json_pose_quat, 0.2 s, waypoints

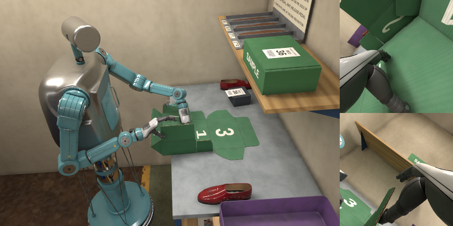R 417 -105 1036, 83 23 -51, 49 14 86, 96, tips 14 -10 123, 21 104 125, 4 106 126. L 503 89 847, 2 -2 -100, -28 96 -3, 96, tips 15 37 106, 21 -130 107, 4 -131 108. Base. Camera 485 -1147 1901, -4 80 -60, 100 -1 -8
{"right": {"position": [0.417, -0.105, 1.036], "rotation": [0.300, 0.524, 0.693, 0.393], "gripper": 0.096, "thumb": [0.014, -0.010, 0.123], "index": [0.021, 0.104, 0.125], "middle": [0.004, 0.106, 0.126]}, "left": {"position": [0.503, 0.089, 0.847], "rotation": [0.007, -0.139, 0.990, -0.012], "gripper": 0.096, "thumb": [0.015, 0.037, 0.106], "index": [0.021, -0.130, 0.107], "middle": [0.004, -0.131, 0.108]}, "base": [0.000, 0.000, 0.000]}

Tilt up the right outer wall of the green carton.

{"right": {"position": [0.419, -0.097, 1.034], "rotation": [0.290, 0.530, 0.700, 0.381], "thumb": [0.016, -0.008, 0.123], "index": [0.021, 0.106, 0.125]}, "left": {"position": [0.499, 0.090, 0.832], "rotation": [-0.001, -0.131, 0.991, -0.004], "thumb": [0.012, 0.028, 0.113], "middle": [0.005, -0.125, 0.112]}}
